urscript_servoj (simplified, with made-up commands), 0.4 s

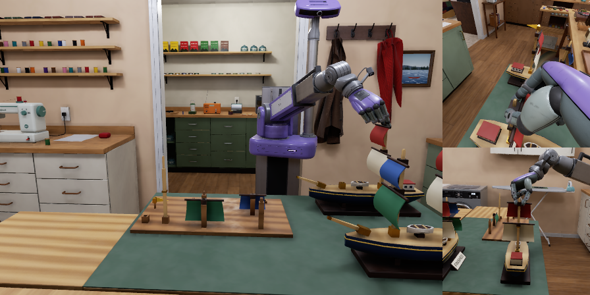R joints -30 108 137 19 -64 24, 625 449 286, -18 53 -83, 96 29 -2, 0, tips 15 36 122, 16 61 122, 7 32 70, -8 28 65, -17 31 56. Torso joints 615. Base. Camera 1688 287 406, -92 -33 -20, -34 94 0
servoj([-0.5293, 1.8852, 0.137, 0.3387, -1.1184, 0.4194])
rq_move(255)
set_thumb([0.015, 0.036, 0.122])
set_index([0.016, 0.061, 0.122])
set_middle([0.007, 0.032, 0.070])
set_ring([-0.008, 0.028, 0.065])
set_little([-0.017, 0.031, 0.056])
set_torso([0.615])
set_base([0.000, 0.000, 0.0000])

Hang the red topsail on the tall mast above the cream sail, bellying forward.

servoj([-0.5284, 1.8746, 0.135, 0.3406, -1.1094, 0.4145])
set_thumb([0.017, 0.051, 0.116])
set_index([0.018, 0.047, 0.118])
set_ring([-0.008, 0.028, 0.063])
set_little([-0.016, 0.031, 0.058])
